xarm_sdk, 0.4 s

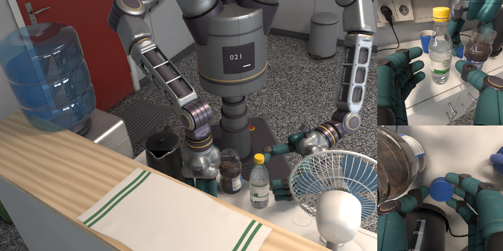R 806 -289 830, 0 0 -100, 95 -32 -1, 62, tips 0 -43 232, 37 25 233, 0 47 235, -37 28 234. L 851 -77 899, 34 -91 -25, -94 -35 0, 82, tips 0 55 231, 37 -55 235, 0 -55 234, -37 -55 235. Camera 1779 -383 1870, -80 5 -60, 15 98 -11
right.set_servo_cartesian([806.4, -288.9, 830.2, -179.7, -0.2, 71.3])
right.set_gripper_position(261)
right.move_thumb(0.0, -42.9, 231.5)
right.move_index(36.8, 24.9, 232.9)
right.move_middle(0.0, 47.3, 234.6)
right.move_ring(-36.8, 28.1, 233.9)
left.set_servo_cartesian([850.7, -76.8, 899.0, 179.1, -75.4, -68.5])
left.set_gripper_position(344)
left.move_thumb(0.0, 54.8, 231.5)
left.move_index(36.8, -55.4, 234.5)
left.move_middle(0.0, -55.2, 234.4)
left.move_ring(-36.8, -55.2, 234.5)

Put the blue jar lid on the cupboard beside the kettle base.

right.set_servo_cartesian([806.4, -289.0, 829.7, -179.6, -0.1, 71.3])
right.set_gripper_position(363)
right.move_thumb(0.0, -56.4, 231.5)
right.move_index(36.9, 50.3, 233.9)
right.move_middle(0.0, 59.8, 234.6)
right.move_ring(-36.9, 51.4, 233.9)
left.set_servo_cartesian([863.5, -106.8, 890.6, 179.9, -75.2, -68.5])
left.set_gripper_position(354)
left.move_thumb(0.0, 57.5, 231.4)
left.move_index(36.9, -55.1, 234.2)
left.move_middle(0.0, -55.1, 234.3)
left.move_ring(-36.9, -55.1, 234.3)
